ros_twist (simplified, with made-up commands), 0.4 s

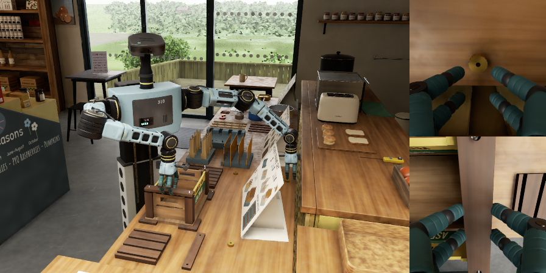R 357 -46 944, 0 -1 -100, 69 -72 1, 27, tips 18 -22 129, 19 22 130, -19 22 130, -19 -21 130. L 354 677 821, 6 6 -100, -69 72 0, 31, tips 19 24 131, 19 -23 131, -19 -24 131, -19 24 131. Base. Camera 1567 -613 1676, -80 49 -35, 52 85 0

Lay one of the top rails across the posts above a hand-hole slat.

right_twist: {linear: {x: 0.000, y: 0.000, z: -0.017}, angular: {x: 0.00, y: 0.00, z: 0.00}}
right_gripper: {position: 0.013}
right_thumb: {thumb_x: 0.000, thumb_y: 0.000, thumb_z: 0.000}
right_index: {index_x: 0.000, index_y: 0.000, index_z: 0.000}
right_middle: {middle_x: 0.000, middle_y: 0.000, middle_z: 0.000}
right_ring: {ring_x: 0.000, ring_y: 0.000, ring_z: 0.000}
left_twist: {linear: {x: 0.000, y: 0.000, z: 0.000}, angular: {x: 0.00, y: 0.00, z: 0.00}}
left_gripper: {position: 0.030}
left_thumb: {thumb_x: 0.000, thumb_y: 0.000, thumb_z: 0.000}
left_index: {index_x: 0.000, index_y: 0.000, index_z: 0.000}
left_middle: {middle_x: 0.000, middle_y: 0.000, middle_z: 0.000}
left_ring: {ring_x: 0.000, ring_y: 0.000, ring_z: 0.000}
cmd_vel: {linear: {x: 0.000, y: 0.000}, angular: {z: 0.000}}
